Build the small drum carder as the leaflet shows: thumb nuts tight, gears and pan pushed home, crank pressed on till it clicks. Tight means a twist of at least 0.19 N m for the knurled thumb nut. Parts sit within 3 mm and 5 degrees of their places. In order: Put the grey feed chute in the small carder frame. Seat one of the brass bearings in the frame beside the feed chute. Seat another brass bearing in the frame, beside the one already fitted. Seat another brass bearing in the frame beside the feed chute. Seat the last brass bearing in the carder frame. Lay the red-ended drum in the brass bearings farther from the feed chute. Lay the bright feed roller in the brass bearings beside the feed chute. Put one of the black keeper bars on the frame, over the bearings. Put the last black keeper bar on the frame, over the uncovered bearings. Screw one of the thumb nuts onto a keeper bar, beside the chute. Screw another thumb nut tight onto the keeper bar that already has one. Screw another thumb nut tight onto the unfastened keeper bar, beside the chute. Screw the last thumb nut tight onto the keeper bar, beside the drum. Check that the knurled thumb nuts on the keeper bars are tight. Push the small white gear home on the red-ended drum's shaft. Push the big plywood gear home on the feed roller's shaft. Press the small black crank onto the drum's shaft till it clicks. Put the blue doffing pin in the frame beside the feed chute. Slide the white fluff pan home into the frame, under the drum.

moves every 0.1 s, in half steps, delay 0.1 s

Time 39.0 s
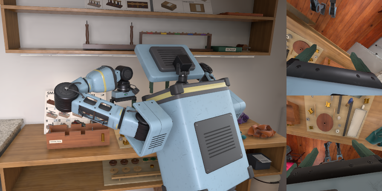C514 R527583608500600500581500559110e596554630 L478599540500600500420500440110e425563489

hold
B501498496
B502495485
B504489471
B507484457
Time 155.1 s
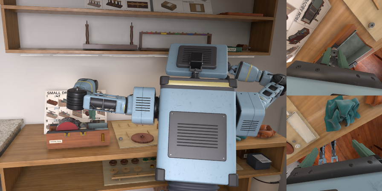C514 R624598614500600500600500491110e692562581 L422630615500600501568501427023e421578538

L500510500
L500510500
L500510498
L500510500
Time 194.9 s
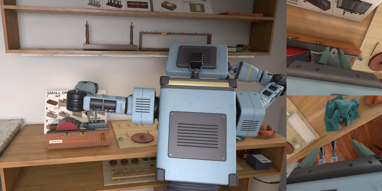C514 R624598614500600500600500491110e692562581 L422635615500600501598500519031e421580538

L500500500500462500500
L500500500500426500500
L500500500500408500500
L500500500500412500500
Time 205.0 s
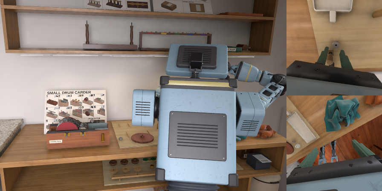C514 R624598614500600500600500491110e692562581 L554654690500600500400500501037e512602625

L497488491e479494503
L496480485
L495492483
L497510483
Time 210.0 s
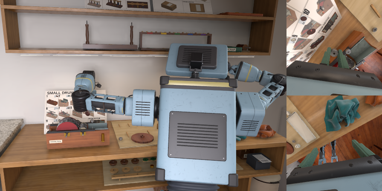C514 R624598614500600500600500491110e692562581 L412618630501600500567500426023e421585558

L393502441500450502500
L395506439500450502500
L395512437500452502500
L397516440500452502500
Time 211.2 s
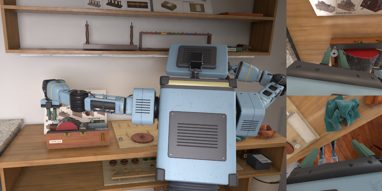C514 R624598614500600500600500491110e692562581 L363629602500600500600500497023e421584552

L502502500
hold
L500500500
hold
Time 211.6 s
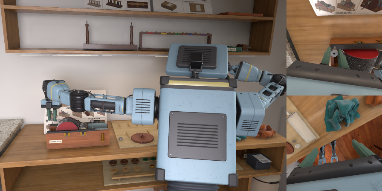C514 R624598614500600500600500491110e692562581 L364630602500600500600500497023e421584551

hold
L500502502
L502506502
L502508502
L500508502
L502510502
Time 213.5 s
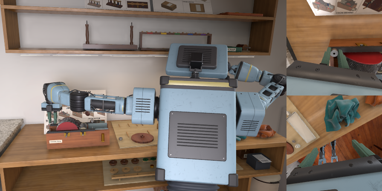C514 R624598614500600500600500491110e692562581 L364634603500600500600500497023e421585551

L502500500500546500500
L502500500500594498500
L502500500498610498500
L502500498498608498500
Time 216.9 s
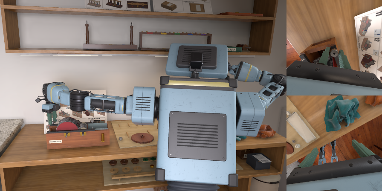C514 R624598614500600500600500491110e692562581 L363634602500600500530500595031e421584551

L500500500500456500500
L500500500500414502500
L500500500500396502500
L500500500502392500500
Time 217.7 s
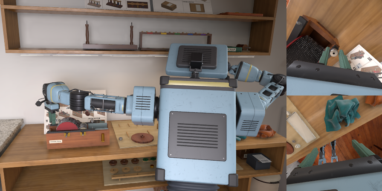C514 R624598614500600500600500491110e692562581 L363634602500600501425500567031e421584551

L502500500500392500500
L502502500500392502500
L500500500500392502500
L500500500500394500500
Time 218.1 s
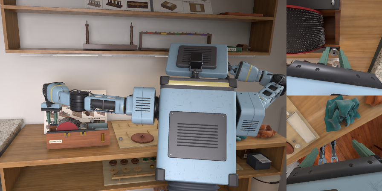C514 R624598614500600500600500491110e692562581 L364634602500600500400500492031e421584551

L500500500502394500500
L500500500502394500500
L500500498500392500500
L500500500500392500500
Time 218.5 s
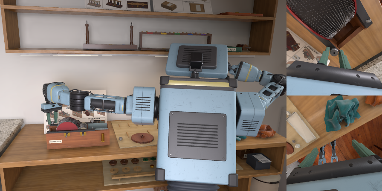C514 R624598614500600500600500491110e692562581 L364634602500600501437501422031e421584551

L500500500500392500500
L500500500500392500500
L502500500500392502500e499506496
L502500500500392502500
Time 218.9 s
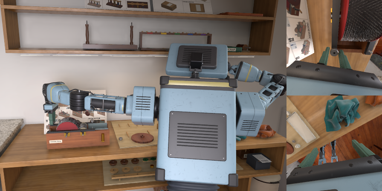C514 R624598614500600500600500491110e692562581 L364634602501600500514500401031e421584551

L500500500502394500500
L500500500502394500500
L500500500500394500500
L500500500500392500500
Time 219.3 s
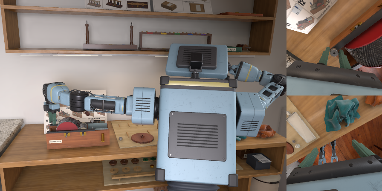C514 R624598614500600501600500491110e692562581 L364634602500600501581500442031e421584551

L500500500500392502500
L500498500500400502500
L500500498500438500500
L500500498500478500500
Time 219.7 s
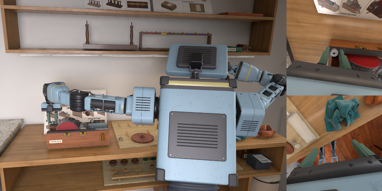C514 R624598614500600500600500491110e692562581 L364634602500600500598500518031e421584551

hold
L500500500500502500489
hold
L500500502500500500500
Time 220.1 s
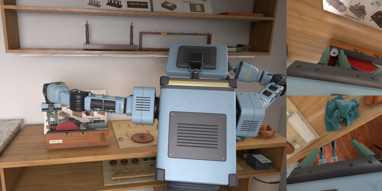C514 R624598614500600500600500491110e692562581 L364634602500600500596500527024e421584551

hold
L500500502500508500495
L500500500500544500500
L500500500500580500500
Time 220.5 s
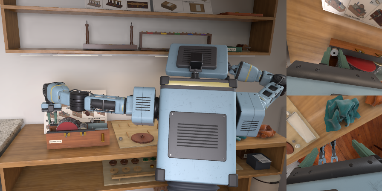C514 R624598614500600500600500491110e692562581 L364634602500600500598500521024e421584551

L500500500500598498500
L500500502500600498500
L502500500500602500500
L502500500500602500500
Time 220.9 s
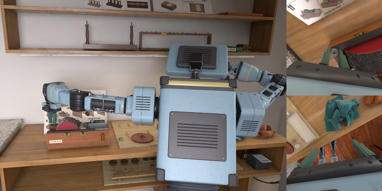C514 R624598614500600500600500491110e692562581 L364634602500600501587500450024e421584551

L502500500498602498500
L502500500498602498500
L502500500500602498500
L502500500500600498500e498508498
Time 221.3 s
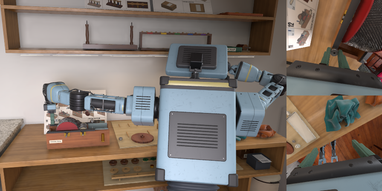C514 R624598614500600500600500491110e692562581 L364634602500600501527501404024e421583551

L502500500498602500500
L502500500498602500500
L502500498498602500500
L502500498498602498500
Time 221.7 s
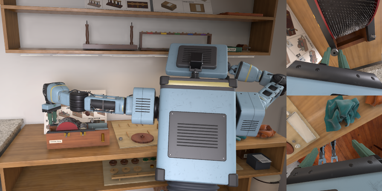C514 R624598614500600500600500491110e692562581 L364634602500600501453500412024e421584551

L502500498498602498500
L502500498500602498500
L502500498500602500500
L500500498498602500500
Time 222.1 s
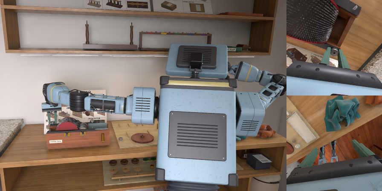C514 R624598614500600500600500491110e692562581 L364634603500600501405501470024e421584551

L500500498498602500500
L500500498498602500500
L500500498498602498500
L500500498500602498500
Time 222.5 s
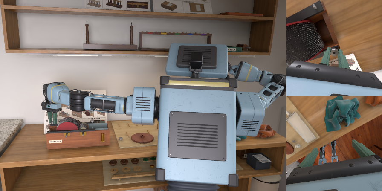C514 R624598614500600500600500491110e692562581 L364634602500600500411500545024e421584551

L500500498500602500500
L500500498500600500490
L500500500498600500500
L500500500498602500500
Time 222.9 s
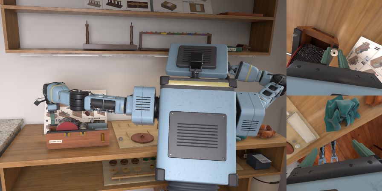C514 R624598614500600500600500491110e692562581 L364634602500600501468499595024e421583550

L500500500500602500500
L500500500500594500500e499506496
L500500500500558500500
L500500500500520500500
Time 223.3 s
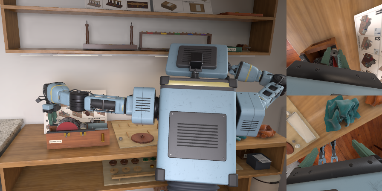C514 R624598614500600500600500491110e692562581 L364635602500600501537500593023e421584550

hold
hold
L500500500500500500515
L500500500500500500507
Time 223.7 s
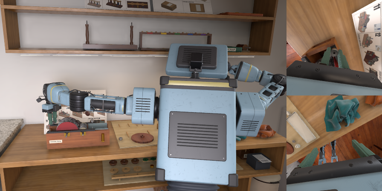C514 R624598614500600501600500491110e692562581 L364635602500600501540499592024e421584550

hold
hold
L500500500500476500500
L500500500500436500500
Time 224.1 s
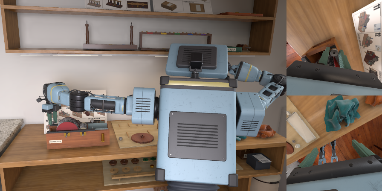C514 R624598614500600500600500491110e692562581 L364635602500600501540499592031e421584550

L500500500500408500500
L500500500502400500500
L500500500502398500500
L500500500500396500500
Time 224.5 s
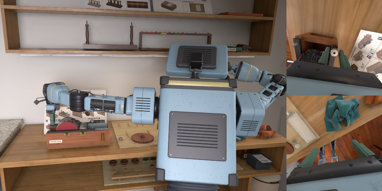C514 R624598614500600500600500491110e692562581 L364635602500600501472499596031e421584550

L500500500500396500500
L500500500500398500500
L500500500502398500500
L500500500502398500500
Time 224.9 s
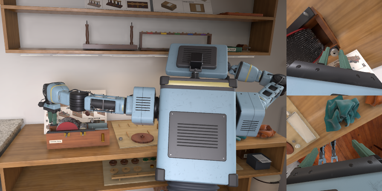C514 R624598614500600500600500491110e692562581 L364635602500600501412500548031e421584550

L500500500500398500500
L500500500500398500500
L500500500500398500500
L500500500500398500500
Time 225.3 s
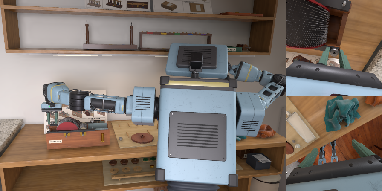C514 R624598614500600500600500491110e692562581 L364634602500600501404500473031e421583550

L500500500500398500500e500506500
L500500500502396502500
L500500500502398502500
L500500498500396500500
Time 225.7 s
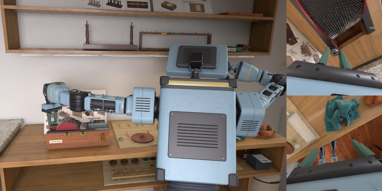C514 R624598614500600500600500491110e692562581 L364635602499600501450500413031e421584550

L500500500500396500500
L500500502502398500500
L500500500502398500500
L500500498500398500500
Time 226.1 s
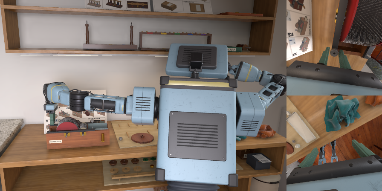C514 R624598614500600500600500491110e692562581 L364634602500600501526501403031e421584550

L500500500500398500500
L500500502502398500500
L500500500502398502500
L500500500500398502500
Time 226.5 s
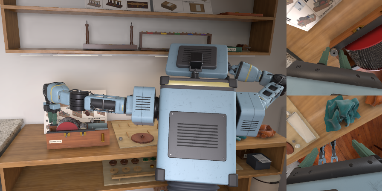C514 R624598614500600500600500491110e692562581 L364635602500600500581500441031e421584551

L500500500500420500500
L500500500500462500500
L500500500
hold
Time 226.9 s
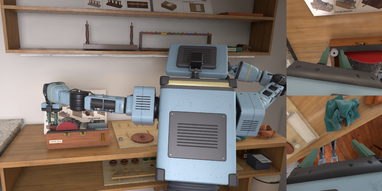C514 R624598614500600500600500491110e692562581 L364634602500600500600500493031e421583551

L500500500500500500489
hold
hold
hold
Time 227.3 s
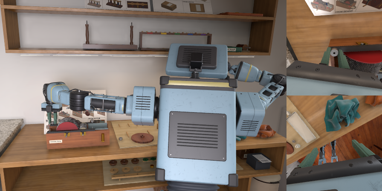C514 R624598614500600500600500491110e692562581 L364634602500600500600500493024e421583551

L500500500500526500500
L500500500500570498495e501506496
L500500500500598498500
L502500500500608500500
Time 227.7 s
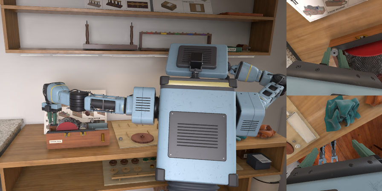C514 R624598614500600500600500491110e692562581 L364635602500600500592500460023e421584550

L502500500498610500500
L502500500498610500500
L502500500498610498500
L502500500498610498500
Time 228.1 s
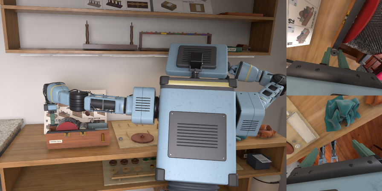C514 R624598614500600500600500491110e692562581 L364635602499600501542501409023e421584550

L502500500498608500500
L502500500498610500500
L502500498498610498500
L502500498498608498500
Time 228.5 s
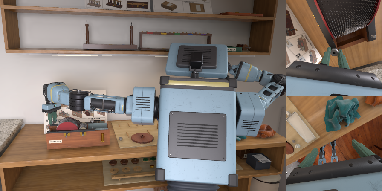C514 R624598614500600500600500491110e692562581 L364635603499600501452501413023e421583550

L502500498498610500500
L502500498498610500500e498506500
L500500498498610500500
L500500498498610500500
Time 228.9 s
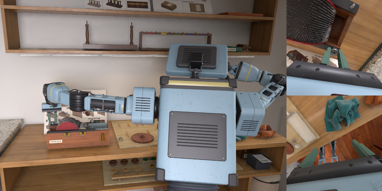C514 R624598614500600500600500491110e692562581 L364635603500600501403500476023e421584550

L500500498498610500500
L500500498498610500500
L500500498498608500500
L500500498498608500500
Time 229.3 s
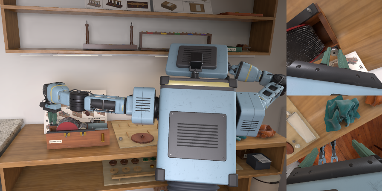C514 R624598614500600500600500491110e692562581 L364635603500600501417499556023e421584550

L500500498498610500490
L500500498498610500500
L500500500498610500500
L500500500498608500500
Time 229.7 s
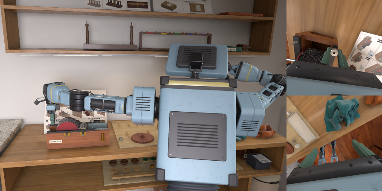C514 R624598614500600500600500491110e692562581 L364635602500600501486499599023e421584550

L500500500498584500500
L500500500498542500500
hold
L500500500500500500500
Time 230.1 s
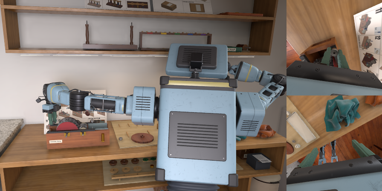C514 R624598614500600500600500491110e692562581 L364635602500600501534499594023e421583550

hold
hold
L500500500500500500514
L500500500500500500508
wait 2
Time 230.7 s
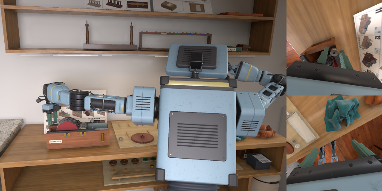C514 R624598614500600500600500491110e692562581 L364635602500600501534499594037e421583550

L500500500500476500500
L500500500500432500500
L500500500500402500500
L500500500502394500500e498506498
